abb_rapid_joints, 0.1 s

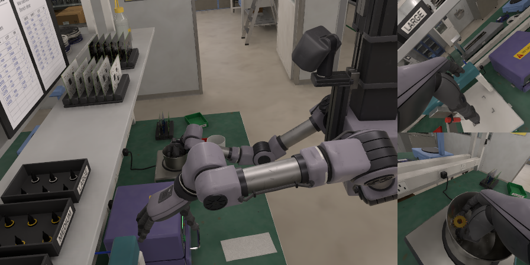R joints 48 -2 59 -24 -72 73, 746 -300 132, 35 23 -91, 47 -88 -4, 16, tips 14 24 124, 22 67 125, 5 44 69, -11 40 62, -27 38 56. L joints -22 144 70 -24 48 165, 593 425 482, 0 0 -100, -100 0 0, 96, tips 15 12 123, 26 -105 124, 5 -106 125, -16 -106 122, -40 -102 103. Torso joints 565. Base. Camera 427 962 1083, 11 -84 -53, -99 -8 -9
T_ROB_R: MoveAbsJ [48.5,-2.4,58.6,-23.8,-71.8,72.6], vmax, fine, tool0;
T_ROB_R: g_MoveTo 16.4;
T_ROB_R: Set_thumb [13.9,23.9,124.1];
T_ROB_R: Set_index [22.2,66.8,125.1];
T_ROB_R: Set_middle [5.0,43.8,69.4];
T_ROB_R: Set_ring [-11.4,40.4,61.7];
T_ROB_R: Set_little [-27.1,37.7,56.2];
T_ROB_L: MoveAbsJ [-22.3,144.4,70.5,-23.6,47.8,164.7], vmax, fine, tool0;
T_ROB_L: g_MoveTo 96.0;
T_ROB_L: Set_thumb [15.0,12.0,123.1];
T_ROB_L: Set_index [25.9,-105.4,124.4];
T_ROB_L: Set_middle [5.0,-106.2,125.3];
T_ROB_L: Set_ring [-16.1,-106.3,121.7];
T_ROB_L: Set_little [-39.7,-102.0,103.2];
Set_torso [565.0];
Set_base [0.0,0.0,0.0];

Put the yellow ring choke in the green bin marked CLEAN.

T_ROB_R: MoveAbsJ [48.7,-2.3,60.5,-23.4,-73.8,71.6], vmax, fine, tool0;
T_ROB_R: g_MoveTo 1.7;
T_ROB_R: Set_thumb [17.0,34.9,122.1];
T_ROB_R: Set_index [21.3,56.7,122.3];
T_ROB_R: Set_middle [5.0,43.8,66.4];
T_ROB_R: Set_ring [-11.4,40.4,58.7];
T_ROB_R: Set_little [-27.1,37.7,55.0];
Set_base [0.0,-0.1,0.0];
